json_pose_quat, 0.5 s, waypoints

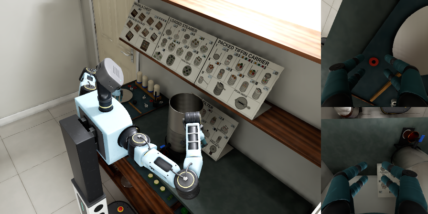R 383 -308 358, 29 0 -96, 0 100 0, 30, tips 18 -23 131, 19 23 131, -19 23 131, -19 -24 131. L 433 575 72, -3 3 -100, 82 58 0, 43, tips 18 29 131, 19 -29 131, -19 -30 131, -19 30 131. Base. Camera -366 -864 1317, 52 59 -62, 77 -63 5
{"right": {"position": [0.383, -0.308, 0.358], "rotation": [0.146, 0.000, 0.989, 0.000], "gripper": 0.030, "thumb": [0.018, -0.023, 0.131], "index": [0.019, 0.023, 0.131], "middle": [-0.019, 0.023, 0.131], "ring": [-0.019, -0.024, 0.131]}, "left": {"position": [0.433, 0.575, 0.072], "rotation": [0.019, -0.459, -0.888, -0.010], "gripper": 0.043, "thumb": [0.018, 0.029, 0.131], "index": [0.019, -0.029, 0.131], "middle": [-0.019, -0.030, 0.131], "ring": [-0.019, 0.030, 0.131]}, "base": [0.000, 0.000, 0.000]}

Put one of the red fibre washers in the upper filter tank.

{"right": {"position": [0.383, -0.308, 0.357], "thumb": [0.018, -0.024, 0.131], "index": [0.019, 0.024, 0.131], "middle": [-0.019, 0.024, 0.131]}, "left": {"position": [0.432, 0.574, 0.023], "gripper": 0.042, "middle": [-0.019, -0.029, 0.131]}}
